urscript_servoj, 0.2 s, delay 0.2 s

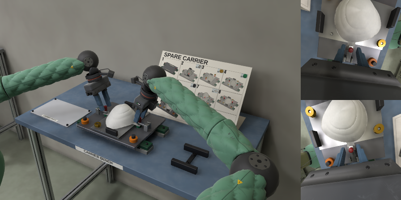R joints 94 16 -82 84 -79 80 -24, 820 161 90, -2 34 -94, 100 5 0, 34. L joints 91 58 -78 96 -74 89 -48, 812 342 90, 2 -34 -94, -100 -5 0, 34. Torso joints 470. Base. Camera 12 -466 726, 72 51 -48, 57 -82 -1
servoj([1.6449, 0.2850, -1.4391, 1.4716, -1.3752, 1.4034, -0.4255]) # right
rq_move(176) # right
servoj([1.5935, 1.0071, -1.3660, 1.6671, -1.2849, 1.5506, -0.8326]) # left
rq_move(176) # left
set_torso([0.470])
set_base([0.000, 0.000, 0.0000])

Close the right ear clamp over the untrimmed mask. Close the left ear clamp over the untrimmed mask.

servoj([1.6696, 0.2961, -1.4299, 1.4855, -1.3795, 1.3957, -0.3304]) # right
rq_move(83) # right
servoj([1.6171, 1.0186, -1.3521, 1.6778, -1.2851, 1.5518, -0.7401]) # left
rq_move(83) # left
set_base([0.000, 0.000, -0.0002])
